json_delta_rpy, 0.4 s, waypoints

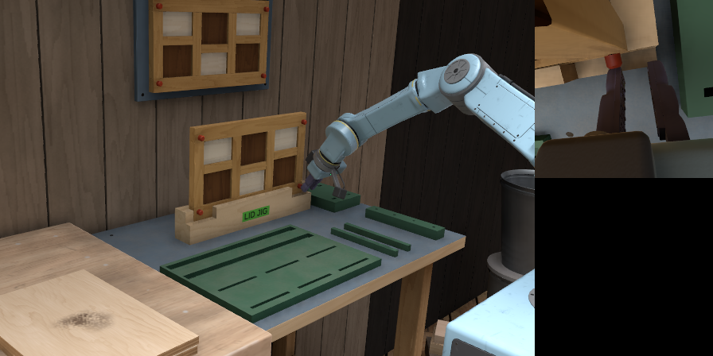R 799 -176 53, 58 0 -81, 1 -100 0, 19. Base. Camera -202 987 511, 67 -68 -28, -70 -71 5

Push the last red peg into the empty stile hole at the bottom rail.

{"arm": {"position": {"x": -2.8, "y": 0.0, "z": 2.0}, "rotation": {"roll": -0.1, "pitch": -0.2, "yaw": 0.0}}, "base": {"forward": 0.0, "left": 0.6, "turn_left": 0.0}}
